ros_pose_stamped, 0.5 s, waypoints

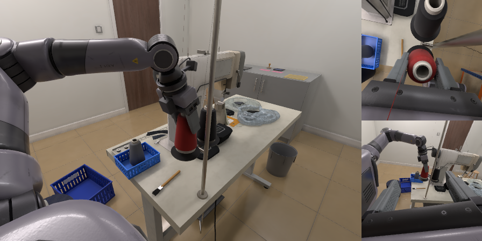R 326 -78 463, 10 99 -7, 93 -7 35, 94. L 434 370 293, 37 1 -93, 2 -100 -1, 52. Camera 122 66 529, 61 64 -46, 72 -69 0
right_pose: {position: {x: 0.3261, y: -0.0779, z: 0.4628}, orientation: {x: -0.448, y: -0.578, z: -0.580, w: 0.359}}
right_gripper: {position: 0.0940}
left_pose: {position: {x: 0.4338, y: 0.3696, z: 0.2931}, orientation: {x: -0.982, y: -0.007, z: -0.191, w: 0.004}}
left_gripper: {position: 0.0522}

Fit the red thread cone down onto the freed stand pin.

right_pose: {position: {x: 0.3259, y: -0.0780, z: 0.4628}, orientation: {x: -0.448, y: -0.578, z: -0.580, w: 0.359}}
left_pose: {position: {x: 0.4338, y: 0.3694, z: 0.2756}, orientation: {x: -0.981, y: -0.007, z: -0.192, w: 0.004}}
left_gripper: {position: 0.0422}
